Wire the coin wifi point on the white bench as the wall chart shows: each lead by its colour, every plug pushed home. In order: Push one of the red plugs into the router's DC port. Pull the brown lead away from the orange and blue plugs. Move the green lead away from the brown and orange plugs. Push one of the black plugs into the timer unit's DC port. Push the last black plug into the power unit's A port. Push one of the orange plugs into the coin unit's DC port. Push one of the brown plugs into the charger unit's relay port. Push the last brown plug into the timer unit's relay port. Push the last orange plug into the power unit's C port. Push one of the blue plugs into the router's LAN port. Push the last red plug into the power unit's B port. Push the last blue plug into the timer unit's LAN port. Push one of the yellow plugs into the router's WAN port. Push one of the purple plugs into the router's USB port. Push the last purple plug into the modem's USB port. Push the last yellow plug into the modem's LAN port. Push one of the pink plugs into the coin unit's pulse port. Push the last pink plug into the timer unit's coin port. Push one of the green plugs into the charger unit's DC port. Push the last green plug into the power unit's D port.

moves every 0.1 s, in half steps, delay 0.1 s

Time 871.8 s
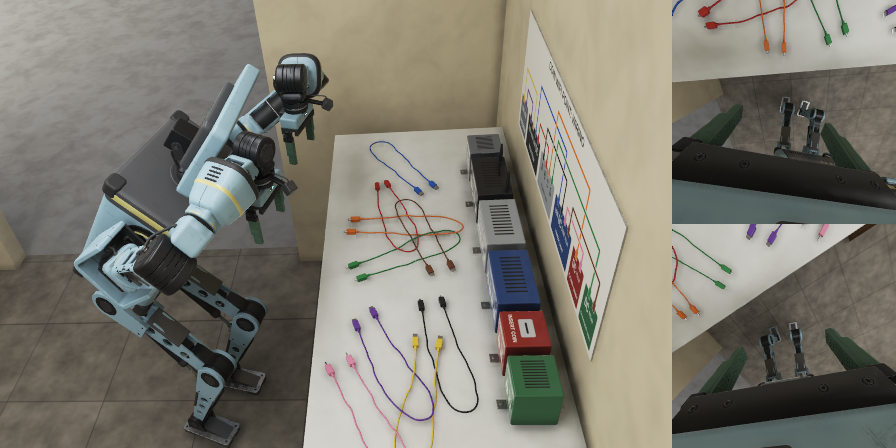C540 R439741534500600499465500406110e395713477 L455740608499600499464499407110e460722677

hold
R500496500e506506499 L500496500
R498486501e518512499 L498486501e501492497
R498474501e523508500 L498474501e499478498
R498462501e523498503 L500464500e496464500
R498454501e517486506 L500454500499500498500e491454501
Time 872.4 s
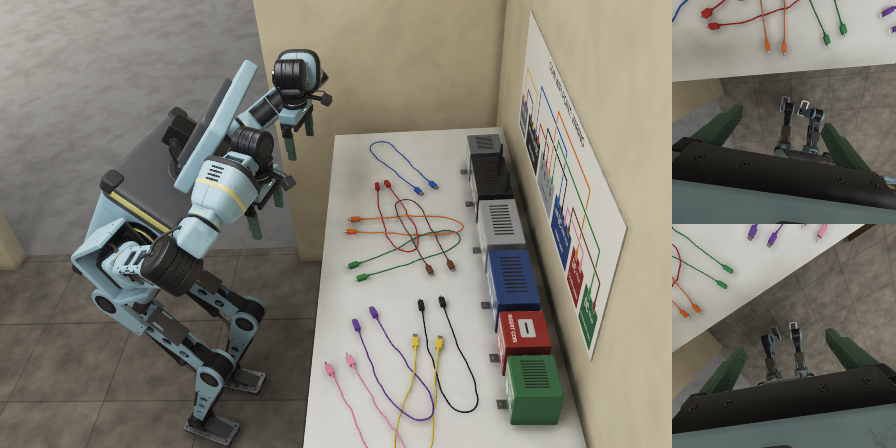C540 R438735534500600499465500406110e399714477 L455734608499600499464499407110e459717676

R500446500e509472511 L498444501e490450499
R500450500499500498500e501462509 L498448501e492454498
R500454500e497458507 L500454500e493454500
R500456500e493456504 L502458499e493456500
R500456500e494456506 L500458500e493456500
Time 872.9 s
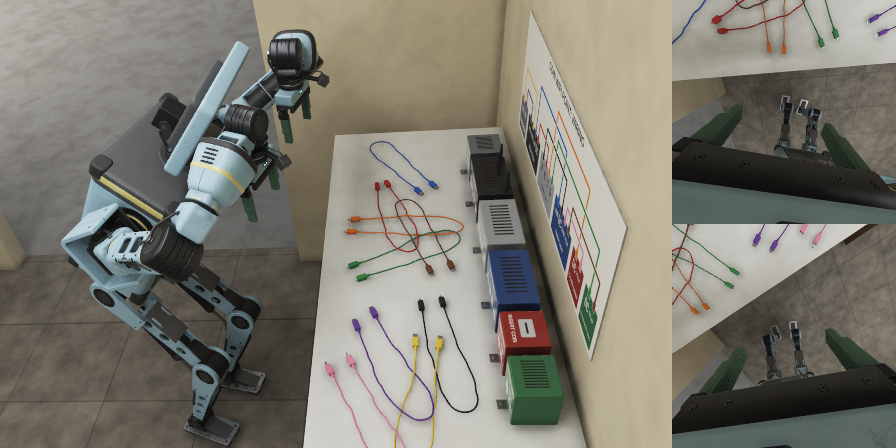C540 R438721534501600499465500406110e400704479 L455721608500600499464499407110e457704676

R500458500e494458506 L498458501e493456500
R500460500e495458503 L500458500e493458500
R500462500e495460503 L500460500e496460500
R500458500e493456504 L500458500e493456500
R500458500e494458506 L500458500e493458500
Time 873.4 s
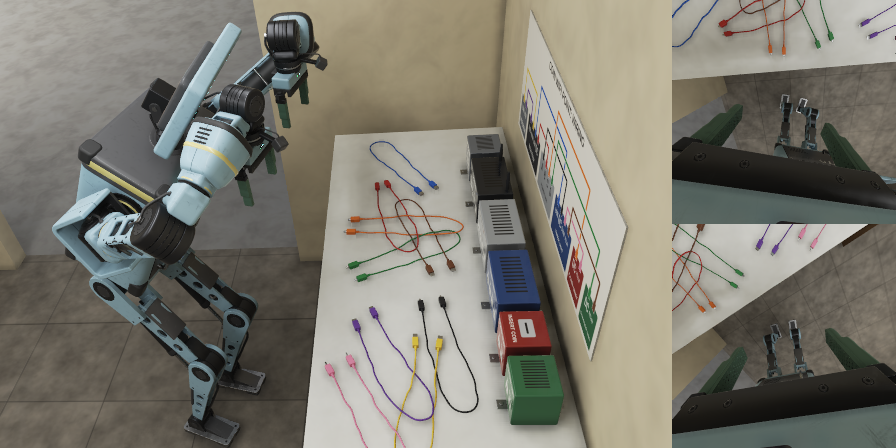C540 R438710534501600499465500406110e398692480 L455709608500600499464499407110e455693676

R500460500e496460505 L500460500e493458500
R500460500e493460504 L500460500e496460500
R500460500e493458504 L500460500e495458499
R502466499e495462503 L502466499e497464499
R503478501e494468501 L502478499e497468502
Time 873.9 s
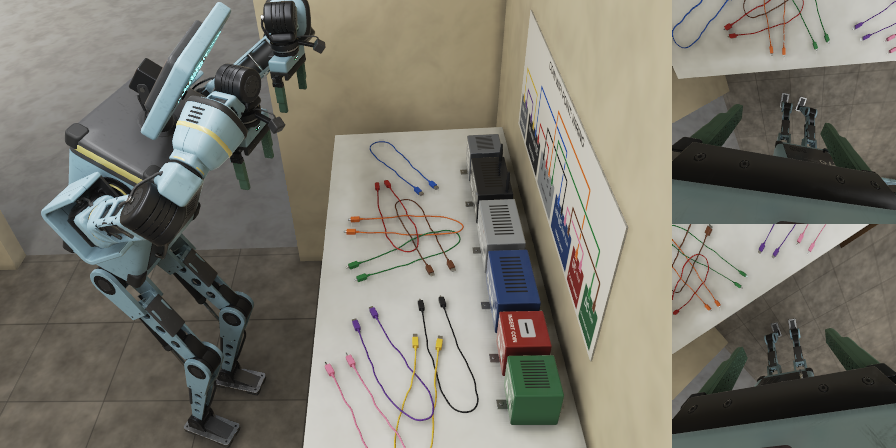C540 R438699534501600499465500406110e396681481 L455699608500600499464499407110e453682676

R504492500501500502500e497484499 L503492498501500502500
R503502498
hold
hold
hold
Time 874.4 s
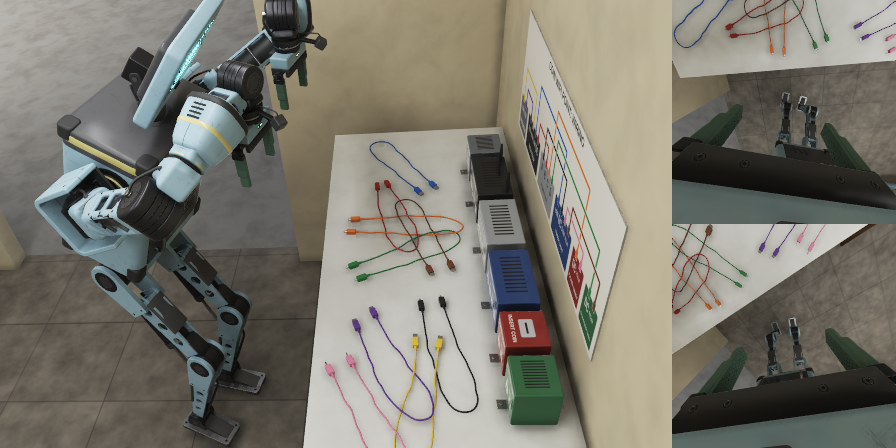C540 R439699534500600500465500406110e396680481 L455698608499600499464499407110e453680677

L498498501
B503500502
B512500508
B525501515
B537502522
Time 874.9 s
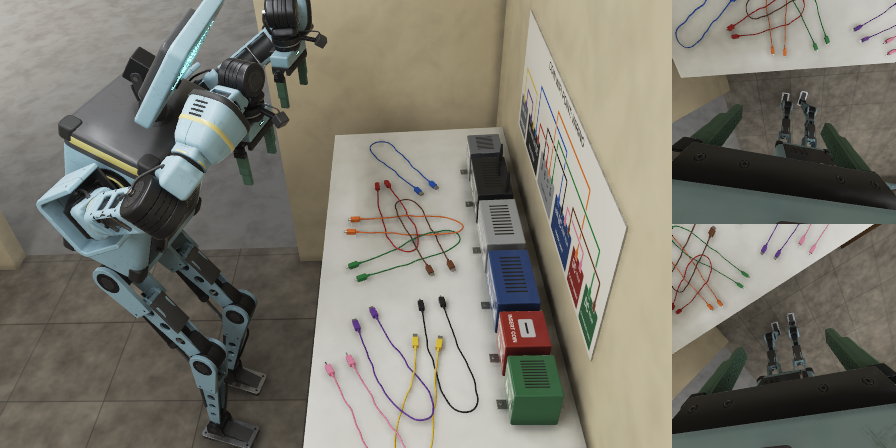C540 R443698534501600499467500406110e403680480 L458697609500600499466499406110e456680677

B547502528
B555502534
B560503538
B564504540
R501500502 B565504540
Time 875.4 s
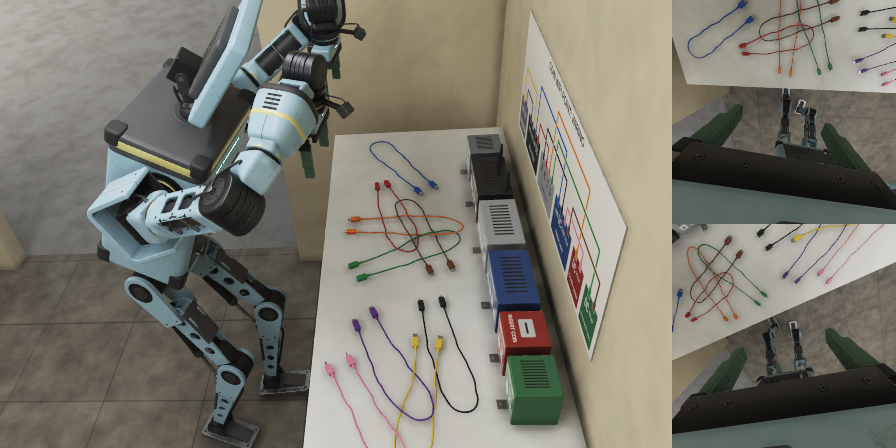C540 R480699538500600500479500402110e446680480 L485698614500600499478499402110e473680682

B563503539
B560503537
B554503533
B545502528
B536501523
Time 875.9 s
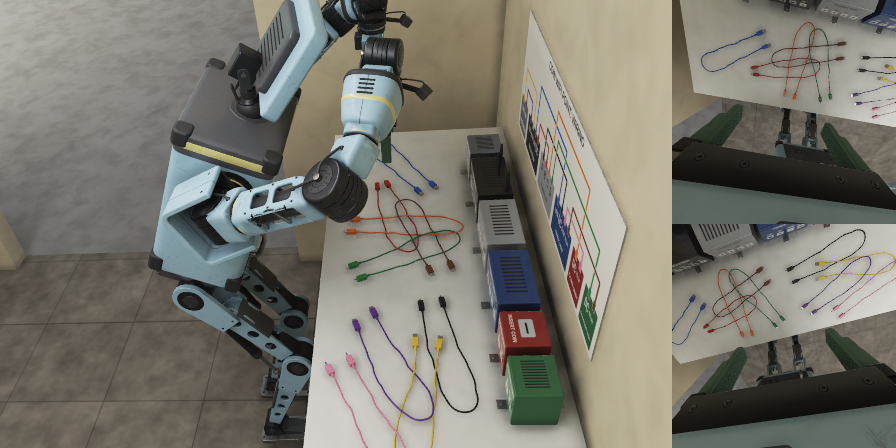C540 R517699548500600500492500400110e490680485 L512698624499600499491499400110e490680689

B525501516
B512501508
hold
hold
hold
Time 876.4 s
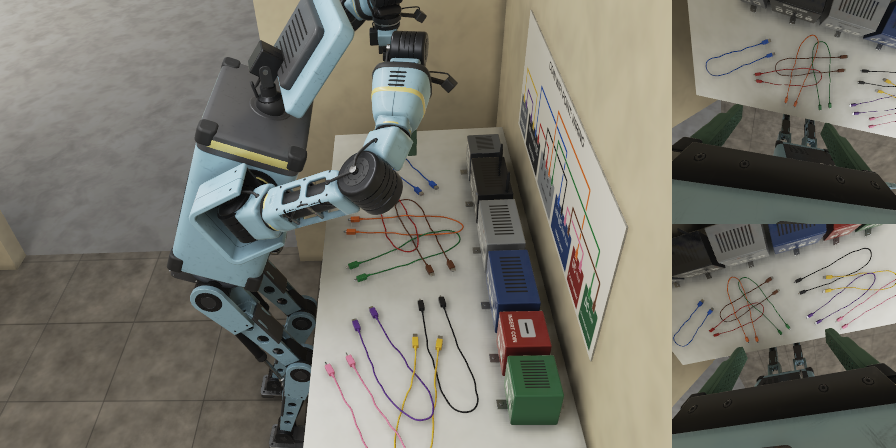C540 R523698551501600500495500400110e499680488 L516698627500600499494499400110e493680691

hold
hold
hold
hold
hold
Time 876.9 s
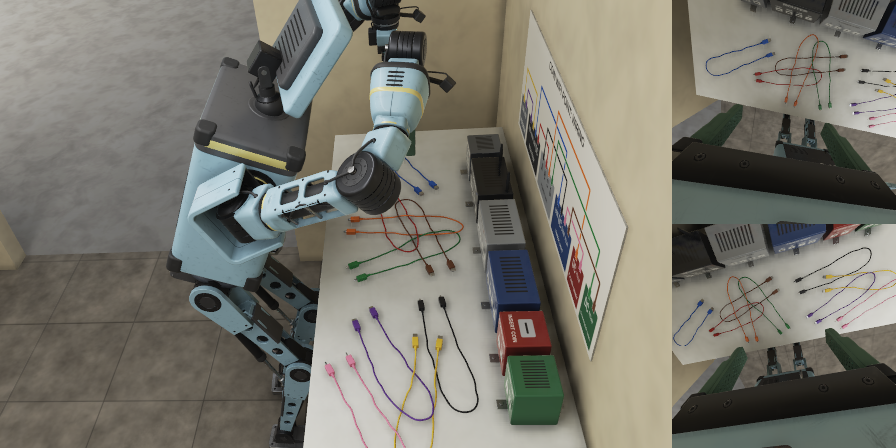C540 R523699551500600500495500400110e499680488 L516698627500600499495499400110e493680691

hold
hold
hold
L498500497498498501500
L496502493495498503500
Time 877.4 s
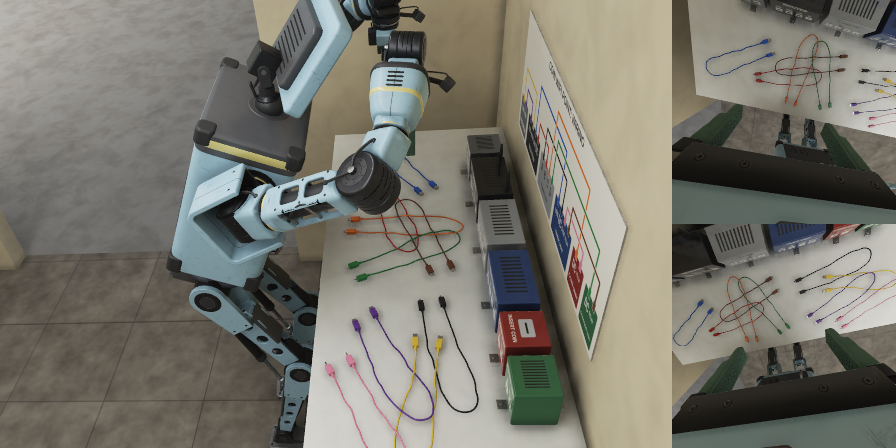C540 R523699551500600500495500400110e499680488 L516698626499600499495499400110e493680691

L495504487493496504500
L493504484489494504500
L489504478485492506500e495502508
L486504473483490510500e493502509
L483504468479488512500e495504508
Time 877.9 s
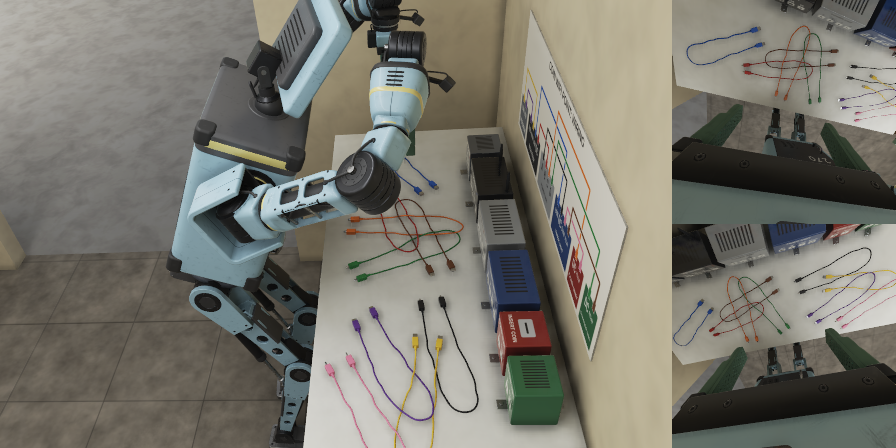C540 R523699551500600500495500400110e499680488 L514699621494599487502487401110e493681692

L481504465477484516500e496508509
L479498461474482518500e494508513
L478496455471480522500e495510512
L476490452470478525500e495510512
L476484452469476530500e494510513
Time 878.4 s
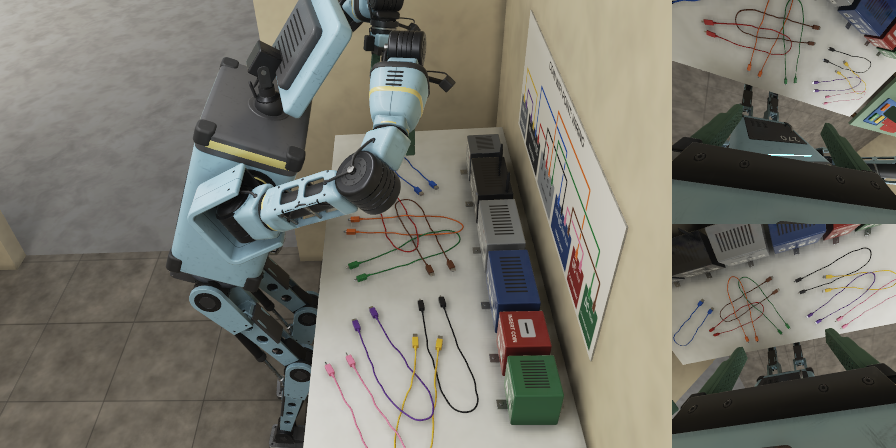C540 R523699551500600500495500400110e499680488 L508698610481590462523466409110e492683695

L475476450467472534500e493514516
L477470449467468538500e493514516
L479462450466466544500e491514517
L485454451466466548500e490514518
L492446456464464554500e490516518
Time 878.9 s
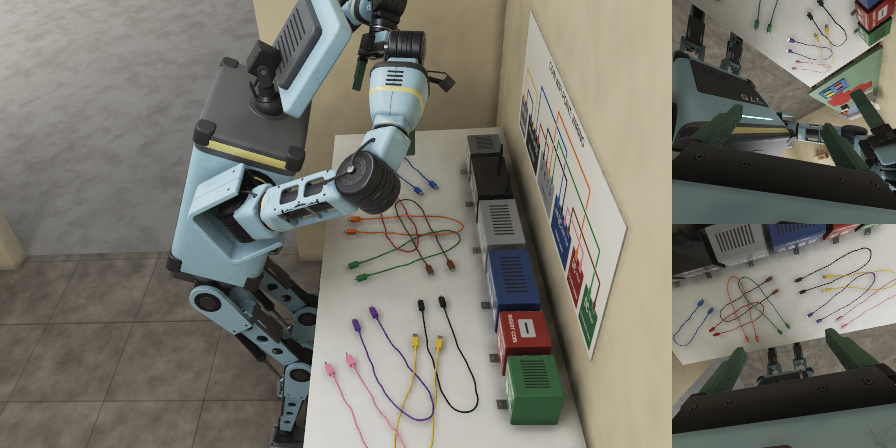C540 R523699551500600500495500400110e499680488 L502689597468563430562458434110e490686699

L502438460465462558500e490516518
L510434466466462564500e490516518
L521432473466460569500e488518519
L536430483467460573500e486518520
L551432493465460579500e486520520
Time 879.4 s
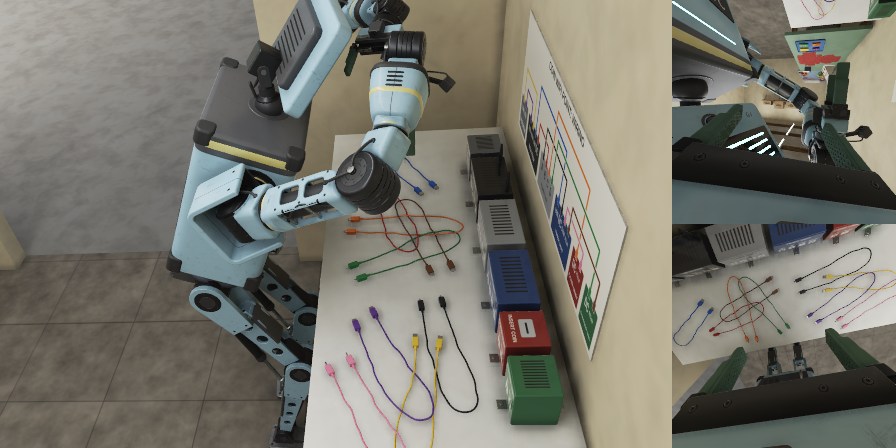C540 R524699551500600500495500400110e499680488 L507671588474518405596495472110e487690704

L564438502466462583500e486520520
L577448512465462586500e485518518
L588460522466462588500
L597474533465462590500
L603492544464464591500
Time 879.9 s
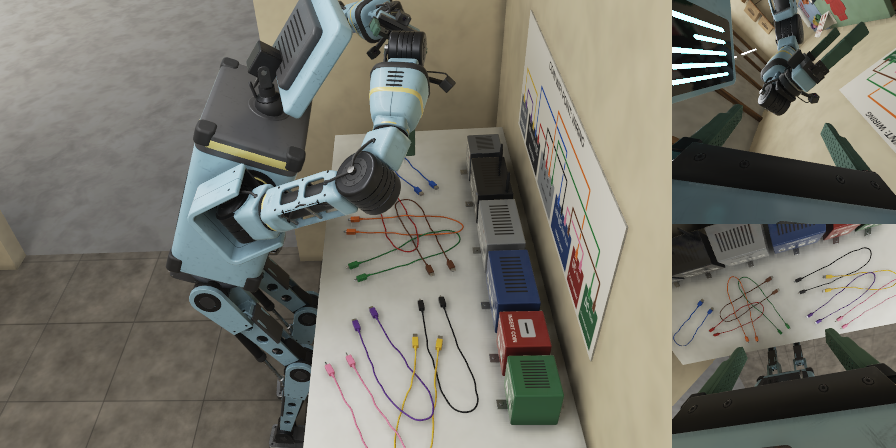C540 R524699551500600500495500400110e499680488 L529659593512479403575566496110e483695708

L606512553464464591500
L604532561465464593500
L598552567465464593500
L590570572465462590500
L577588575464460589500
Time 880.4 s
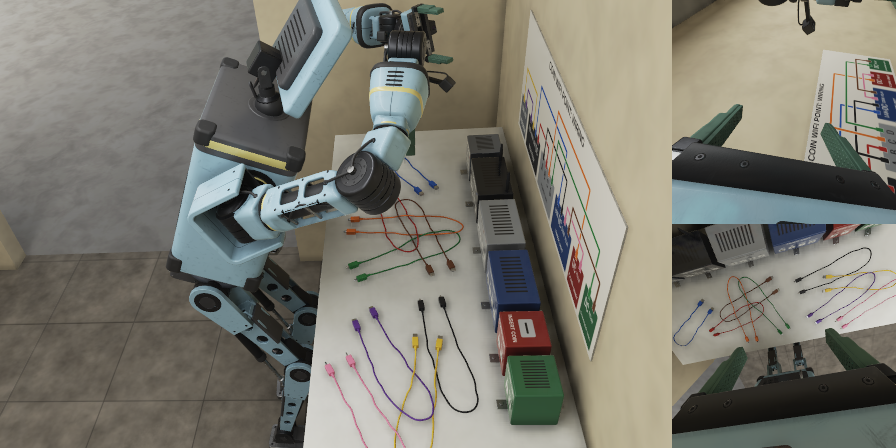C540 R523699551500600500495500400110e499680488 L556670610562483423502598480110e478698713

L564602576466460588500
L549614578467460585500
L529622576469458581500
L512628574473458579500
L494628571476458577500
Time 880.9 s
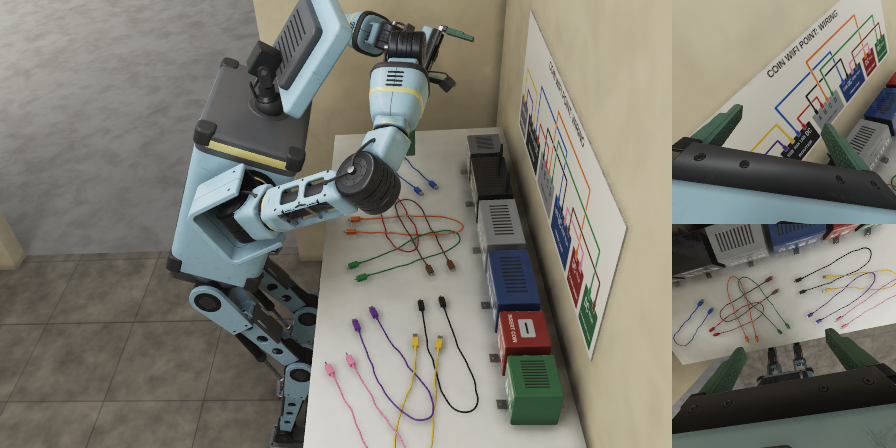C540 R523699551500600500495500400110e499680488 L566701630585524453450565443110e473704716

L477624567478458573500
L462618562483458569500
L450612557486458566500e484506507
L441602554488460563500e485504506
L434590546493462558500e486506508
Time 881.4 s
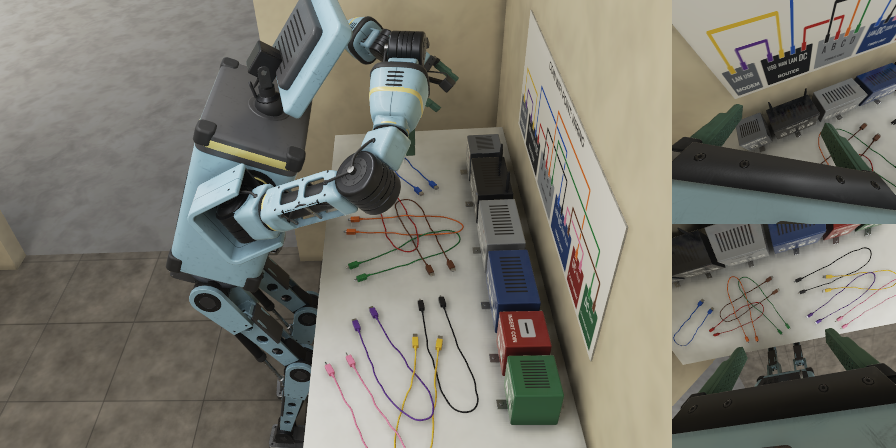C540 R524699551500600500495500400110e499680488 L555732647569569476452519415110e468707719

L430582542495466554500e487506505
L427570539497468550500
L426560537500470547500
L430550530501474541500
L435540527504476537500
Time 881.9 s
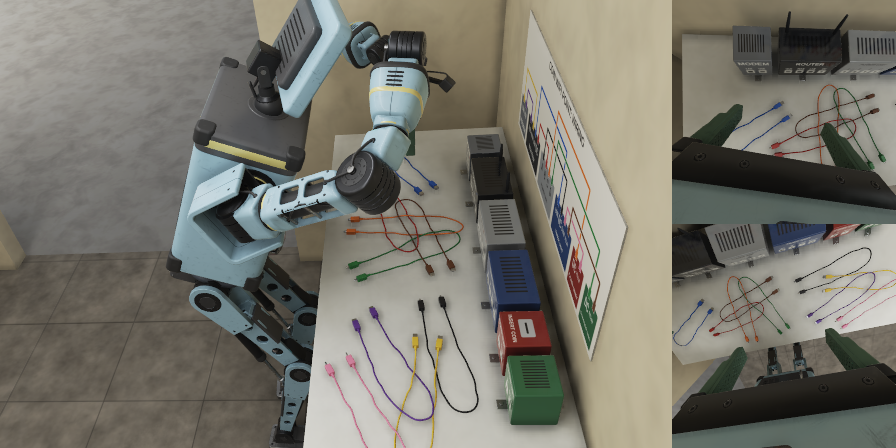C540 R523699551500600500495500400110e499679487 L533751658534594491477499403110e464709721

L440532524503478533500
L445524521503482528500
L452518517505486525500
L460514515505488520500
L468510509503490517500
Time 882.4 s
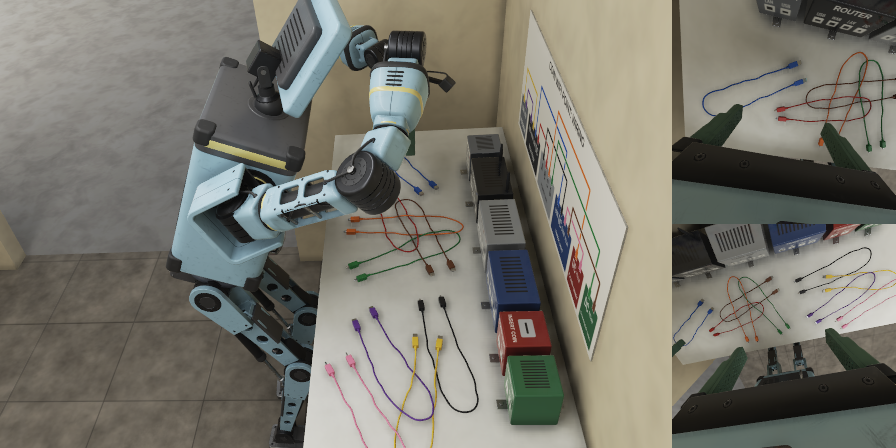C540 R523699551500600500495500400110e499679487 L521756662513599498492499400110e463710722

L476508507503494512500
L486504504502496508500
L493502504
hold
L500500500
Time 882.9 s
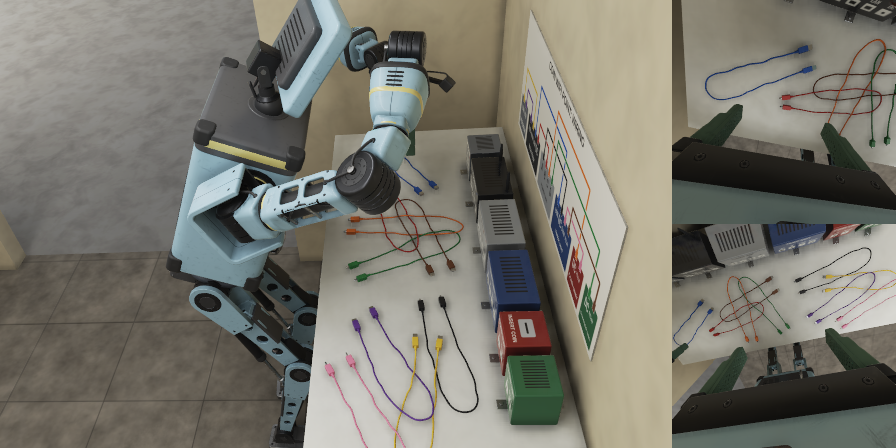C540 R523699551500600500495500400110e499679487 L517758664507600500495500400110e462711722

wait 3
R499500503503500501500
R497502507504502502500
R495504508507504503500
R494504513510506506500e497504490
R491504517516508507500e496502489
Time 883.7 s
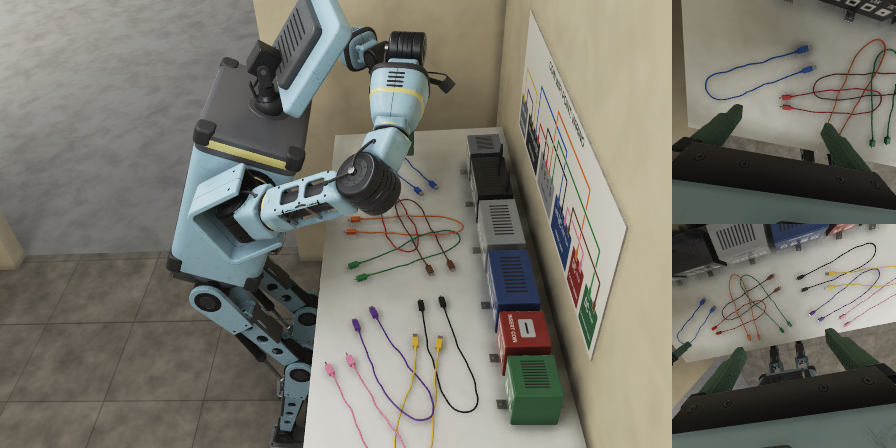C540 R523699553498600505493505400110e499680487 L517758664507600500495500400110e462711722

R487504522517510509500e495502487
R485502525520514509500e495500487
R482500529522516513500e495504484
R481498530526516517500e496508481
R478496534528520520500e494510478
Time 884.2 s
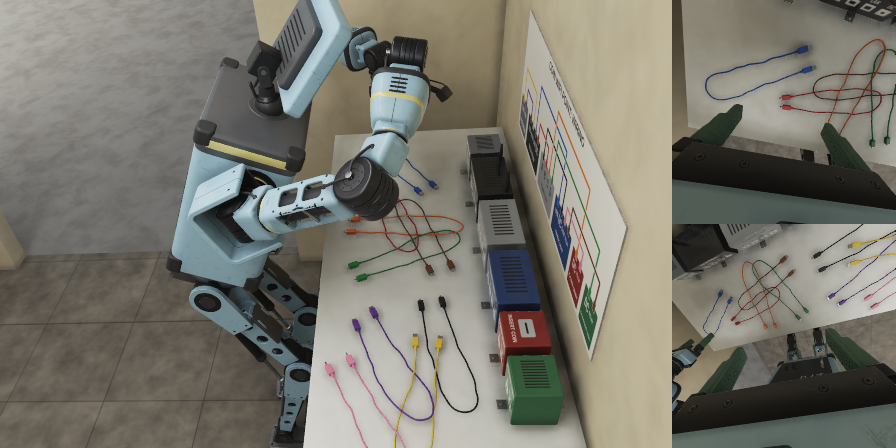C540 R519700559491597522481520404110e498681483 L517757664507600500495500400110e462710722

R478492537530524524500e493506481
R475484540532524527500e491508477
R477476539534528529500e490508476
R477470539535530535500e491514473
R480462537536532541500e489510474
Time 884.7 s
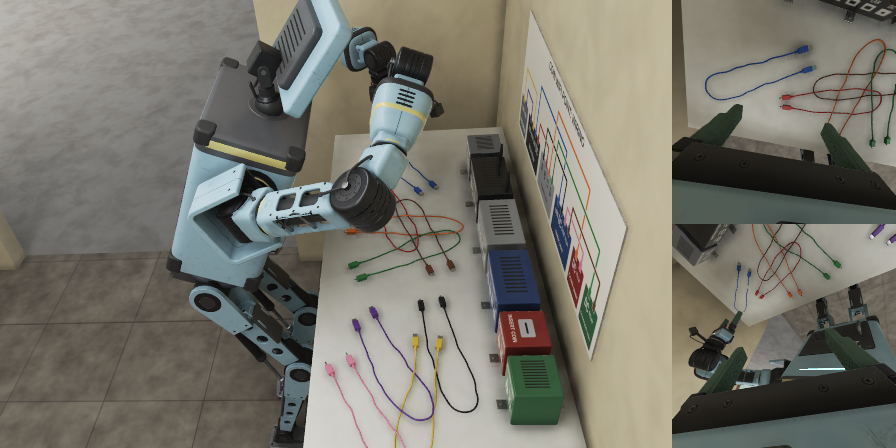C540 R512695570476579556449539423110e496683477 L517757664507600500495500400110e462711722

R484456535537536546500e488512472
R489448532537538550500e487514470
R498440527537538555500e488516472
R508434521536538560500e484514470
R520432514537540566500e483512471
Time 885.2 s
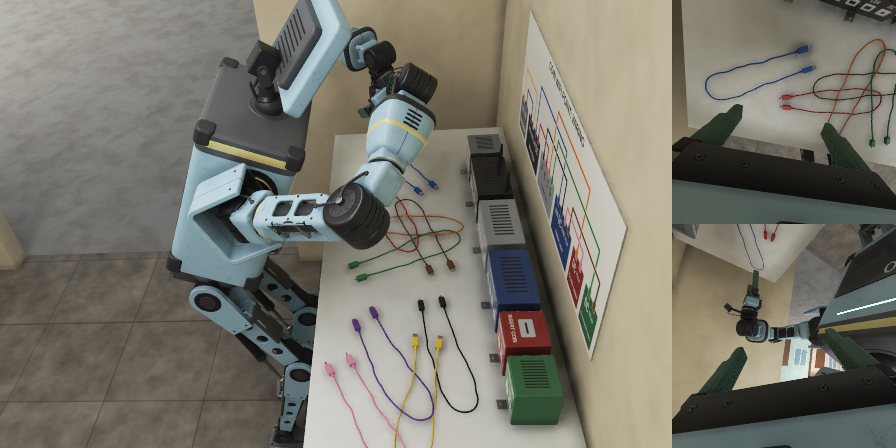C540 R510680579471542586412523459110e492687469 L517757664507600500495500400110e462711722

R531432505537542571500e481516467
R545434494537542574500e481520467
R558436484539540577500e480516470
R570446472539540581500e476516468
R580458462538540584500
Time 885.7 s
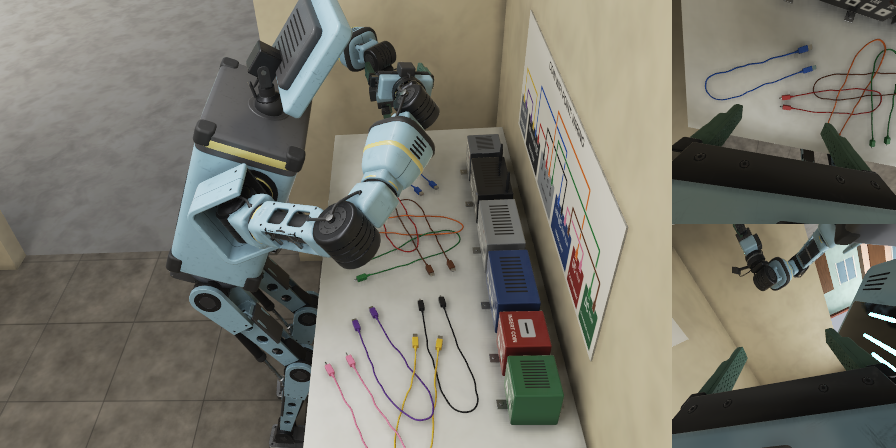C540 R521664577492499600405470492110e486690460 L517758664507600500495500400110e462711722

R589472450539540586500
R595490437541540588500
R596508427541540588500
R596528419541540588500
R591546414542540589500
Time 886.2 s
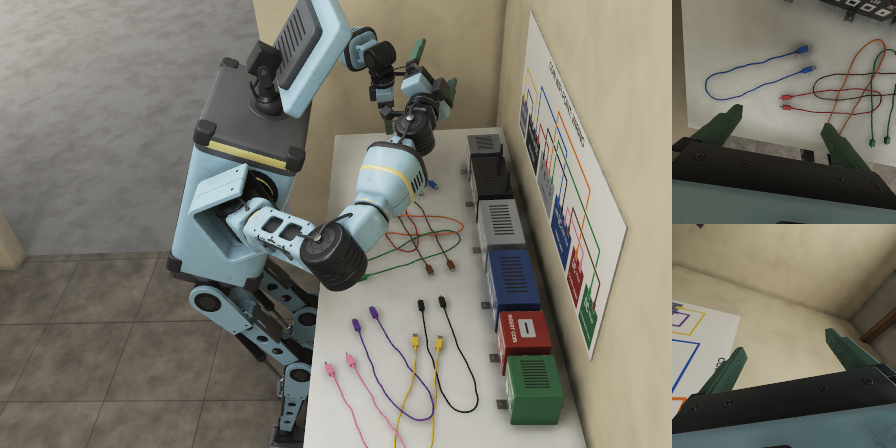C540 R548661559545476586464407493110e479695452 L517757664507600500495500400110e462711722

R580566408541540588500
R568584404541542585500
R554600403540544583500
R538614403537544582500
R518620405535544579500
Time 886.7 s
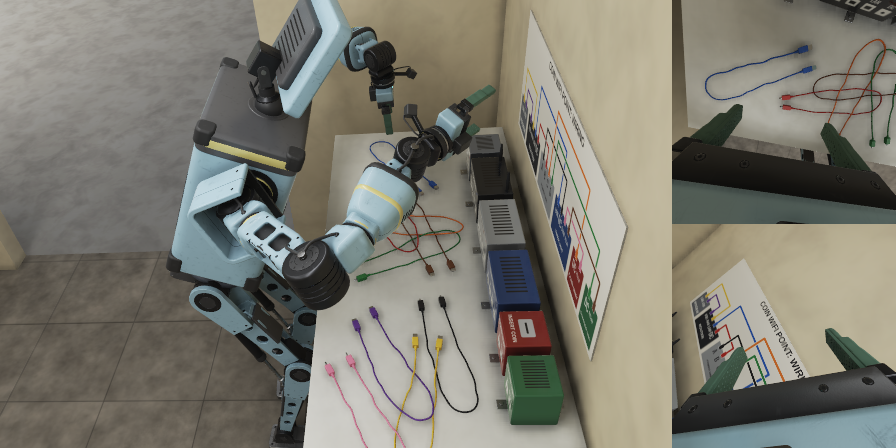C540 R564682536581499558527412461110e471699446 L517757664507600500495500400110e462711722

R500626409533544576500
R482628415530546573500
R466626423526546571500
R451620429524544567500
R440612434520542565500
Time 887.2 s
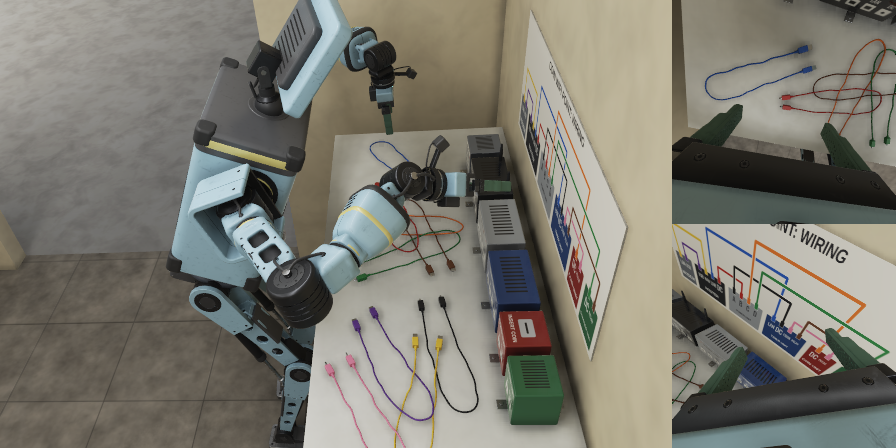C540 R561716513584546528549459423110e464705441 L517757664507600500495500400110e462711722

R429604442515540561500
R421594449513540557500
R417584454509538555500e479506489
R415570460506534550500e480504491
R417558466504530546500e482504492
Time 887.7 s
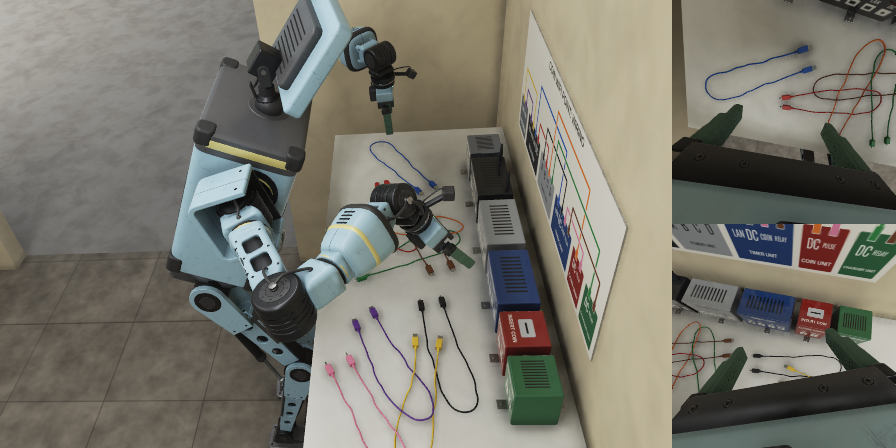C540 R538744498552585510526495404110e457708438 L517757664507600500495500400110e462711722

R420550471502528543500e484506493
R425540475501524537500e485504495
R431534478499522533500
R439524483500520531500
R445520486498516527500
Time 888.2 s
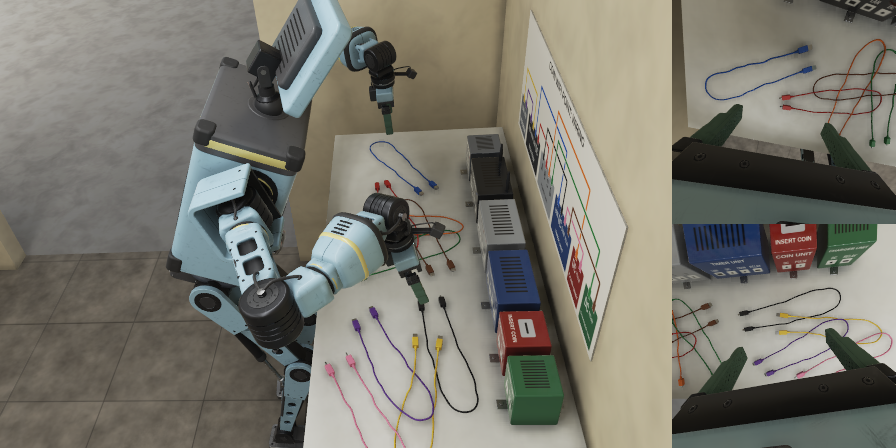C540 R520754492525597503506502400110e452709436 L517757664507600500495500400110e462711722

R455514487497512523500
R463510489499510517500
R473508493498506513500
R481504495498504508500
R492502498
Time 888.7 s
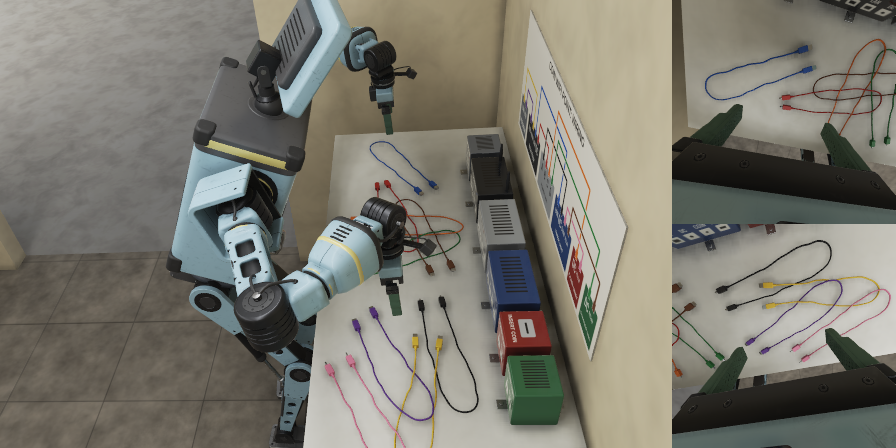C540 R509757489508600500496500400110e450710436 L517757664507600500495500400110e462711722

R497500499
hold
R500500500
hold
L500502500500498500460
L500508500500490500460
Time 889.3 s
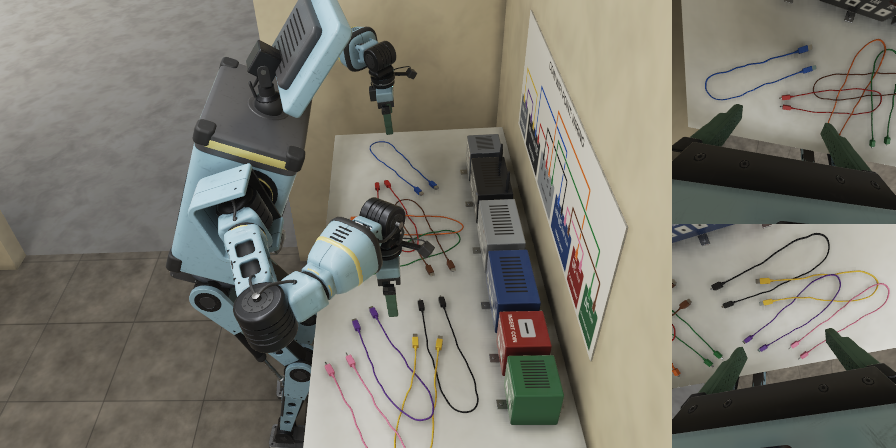C540 R509758489507600500495500400110e450710436 L517758664507600500496500400105e462711722

L499518498499478498460
L498532497499462498460
L496544498499446498460
L497552495501436497466
L497556495501430495500e512504497
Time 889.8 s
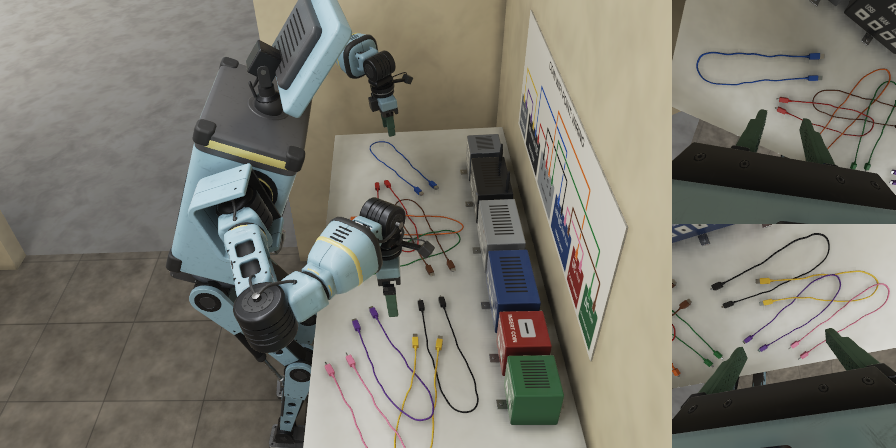C540 R509757489507600499495500400110e450710436 L517767663508600503535500406033e463713721

L495558496501426495500
L493558497501426497500
L492560495501426497500
L495560496502426496500
L494558494503426498500e532510488
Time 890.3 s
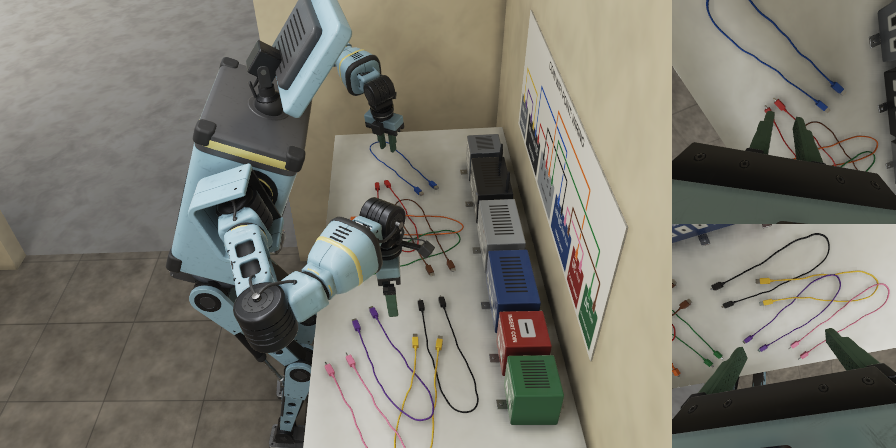C540 R509757489507600499495500400110e450710436 L515783662507599512586500450028e469716719

L492558495503426498500e535510484
L492558495504426500500e535514484
L492556495503428501500e532516483
L495550496502436499500
L495540496502450499500
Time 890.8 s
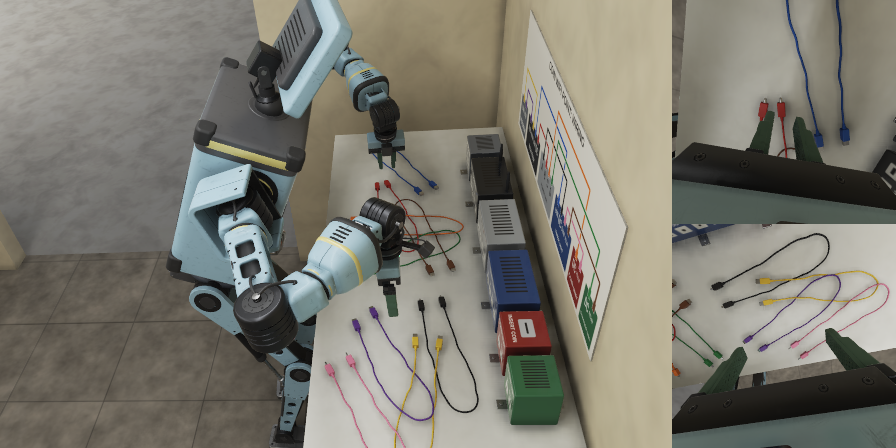C540 R509757489507600499495500400110e450711436 L513799660497598518598500518028e478719715

L496524498503470501500e507522496
L498510497500486500500e494532501
L499508498500492500500e487550501
L498508501502492499500e479560503
L499506503502492499500e482548501
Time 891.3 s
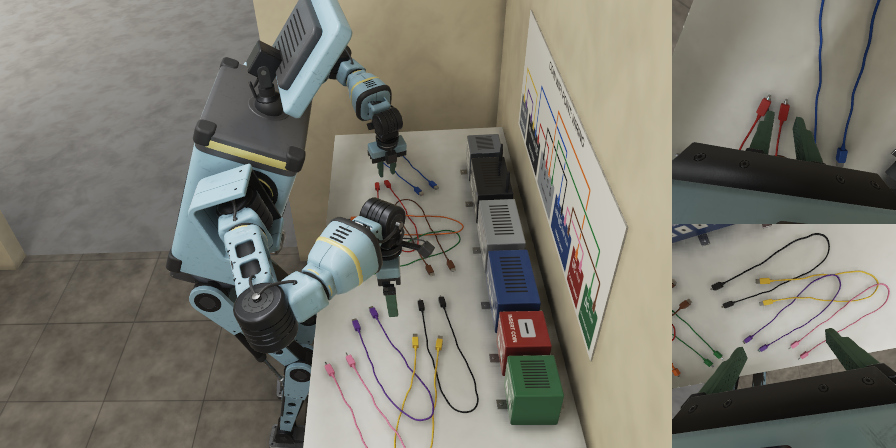C540 R509757489507600500495500400110e450710436 L513802660495598518595500531028e477730714

L499502503500494500500e487532501
hold
hold
hold
hold
L500506500508502502500e507524489
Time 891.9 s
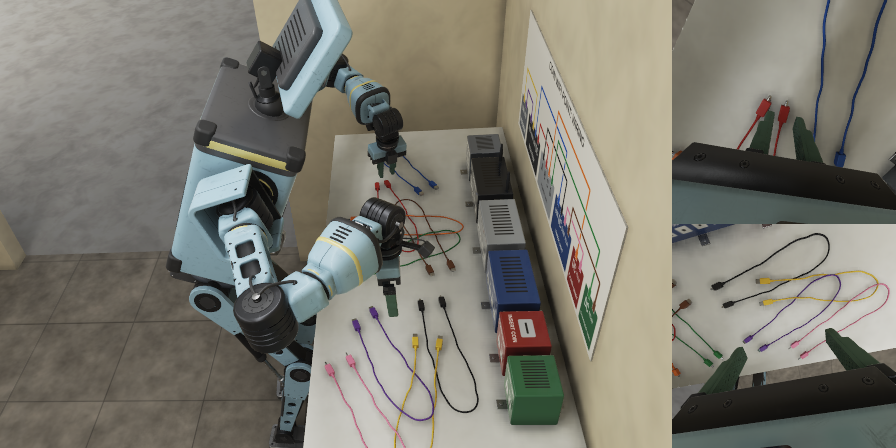C540 R509757489507600500495500400110e450711436 L513803660494598518594500533028e475734715

L502514499516502504500
L503528498520504507500e527548468
L504536500520504507500e524548470
L500536500512502505500
L501526502
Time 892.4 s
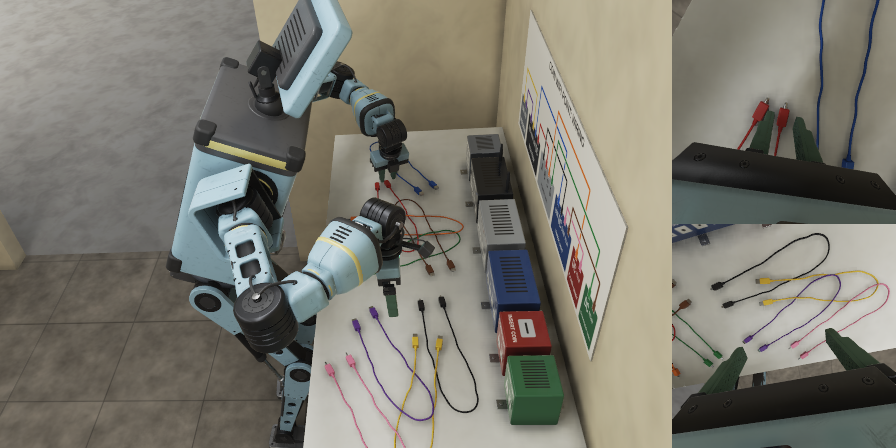C540 R509758489507600500495500400110e450711436 L513810660490594532595500530028e480745708

L500516500
L500508500
hold
L500502500
L500500500500500500472
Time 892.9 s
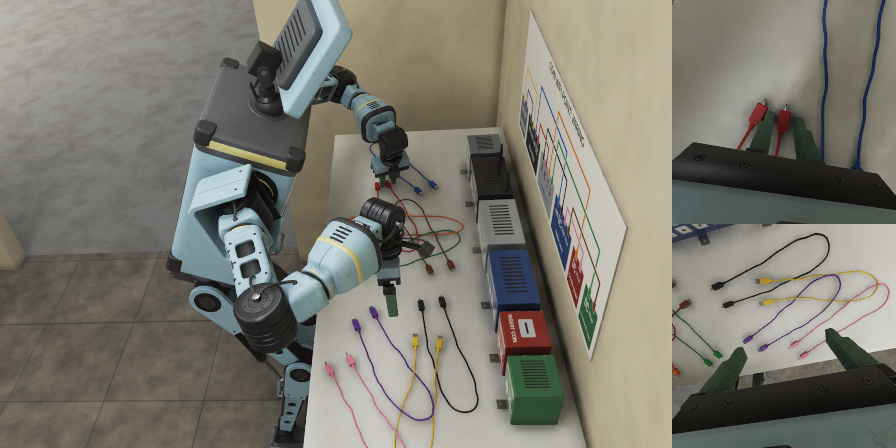C540 R509757489507600500495500400110e450711436 L513812660490594532595499530028e480745708

L500500500
hold
hold
hold
hold
L500486500500504500500
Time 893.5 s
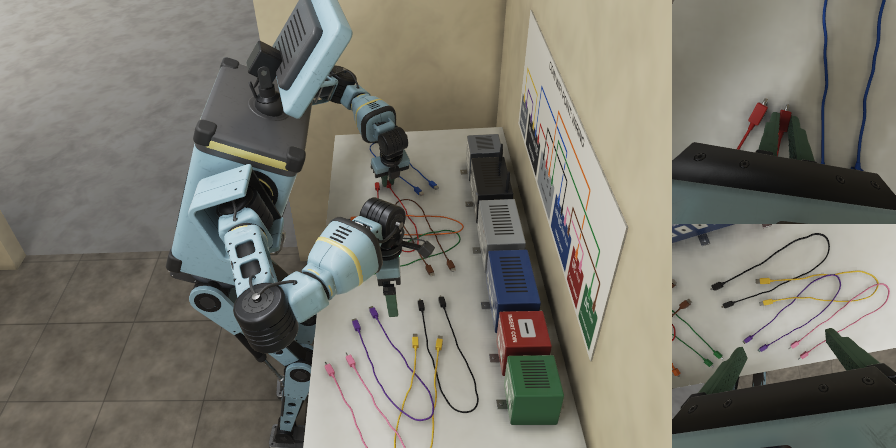C540 R509758489507600500495500400110e450711436 L513812660490594532595499530014e480745708

L502470499500508500500
L508450493500516500500
L515438486500528500500
L533446469501546502500
L552464450501562502500
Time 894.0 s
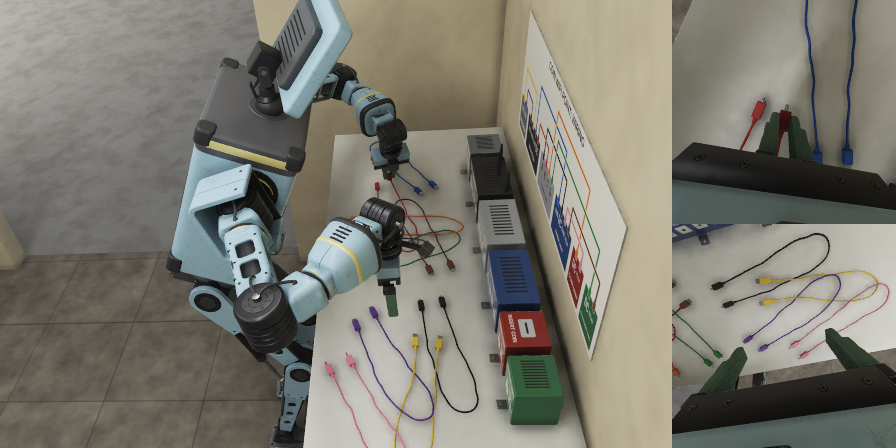C540 R509757489507600499495500400110e450711436 L516801658496594533599499514014e483742707

L564480436500572500500e553494459
L568490431499576498500
L570494430499578498500
L567498430500578500500
L566498428500578500500e538490461
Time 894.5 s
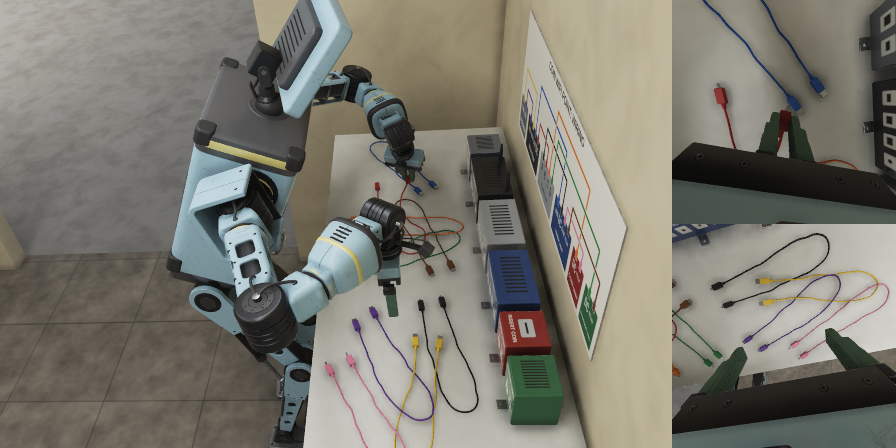C540 R509758489507600499495500400110e450711436 L533797641517594528585500448014e496741696

L568502427499576498500e534488463
L568504427499576498500e531490465
L565506429500576500500
L562510435500572500500
L556516446498562501500
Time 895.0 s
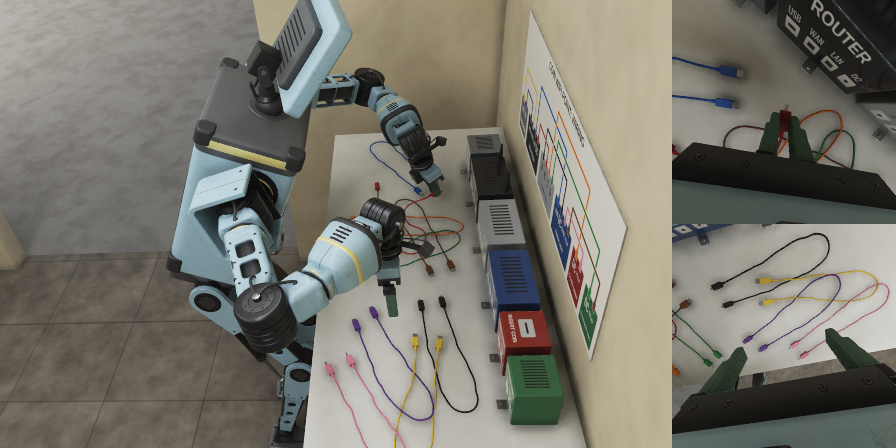C540 R509758489507600499495500400110e450711436 L553798620532595508524500403014e504739686

L550528463498548501500
L546534480500534500500
L537532492499522498500
L528522497499512498500
L519512500
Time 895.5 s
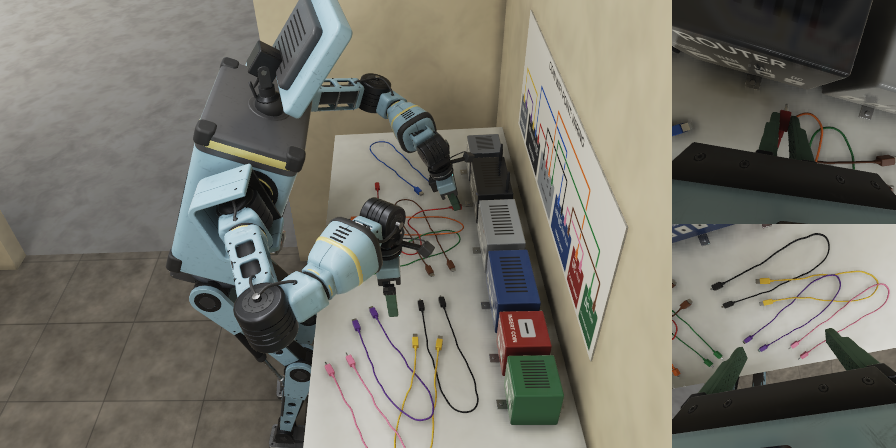C540 R509758489507600499495500400110e450711436 L564805614532595498495500400014e507741681

L511504498
L504500500500500500500
hold
hold
hold
L511496498501500497500
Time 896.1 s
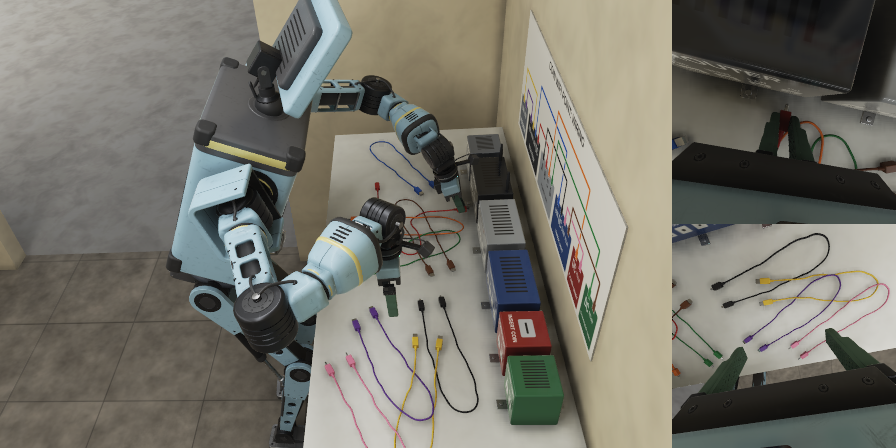C540 R509757489507600500495500400110e450711436 L566806614532595498494500400014e507742680

L522494498500500496500e508490493
L522496498
L518498499
L518500499
L521500499
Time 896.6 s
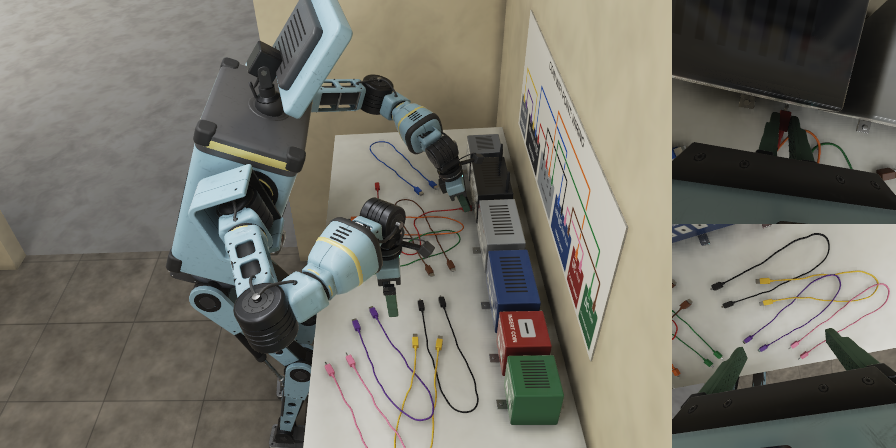C540 R509757489507600499495500400110e450711436 L570805613534594498494499400014e509740678

L523500500
L525500499
L523502500500500496500
hold
L507500500
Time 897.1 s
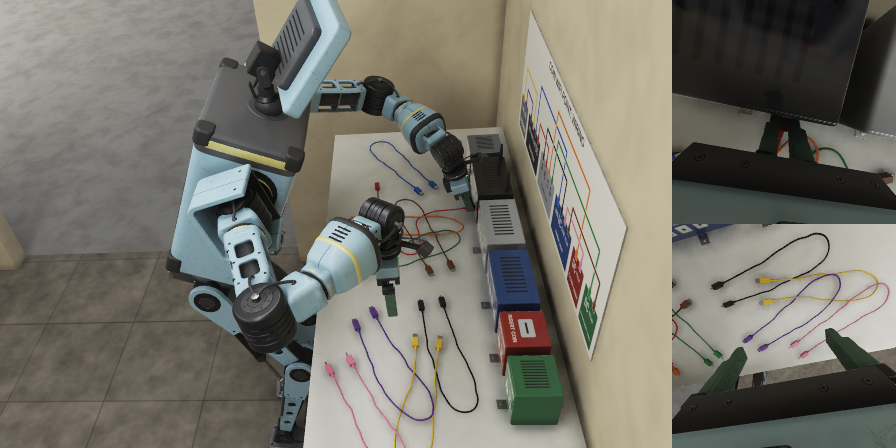C540 R508757489508600499495500400110e450711436 L572805613533594498494500400014e509740676

L500500500
L498500501
hold
L500500500
hold
